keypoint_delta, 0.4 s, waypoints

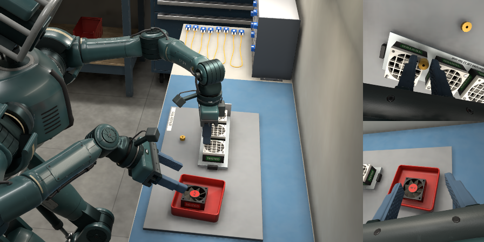R 11 781 884, 81 57 11, 14 0 -99, 68. L 90 849 1133, 0 100 0, -3 0 100, 22. Base. Camera 917, 1 58 82, 100 -2 0

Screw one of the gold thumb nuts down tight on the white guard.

R500500500 L500500500471500481529500519 B500500500
